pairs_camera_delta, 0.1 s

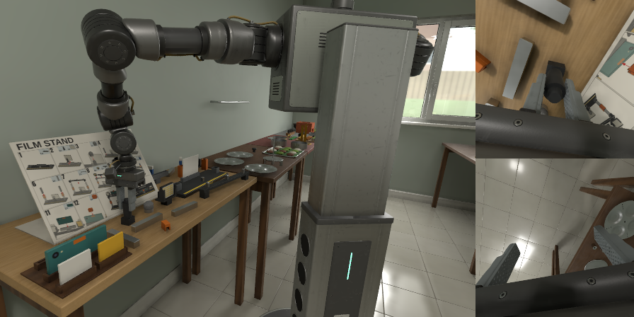R 471 -249 1348, -4 97 23, -99 -1 -14, 110. L -352 151 843, -4 97 23, -96 -10 26, 27. Camera 417, 4 -97 -23

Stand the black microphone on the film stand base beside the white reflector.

R: position x=+0 y=+0 z=+0 | L: position x=+0 y=-2 z=+0 rotation rx=+0.0 ry=+0.0 rz=-0.1 grip=-27
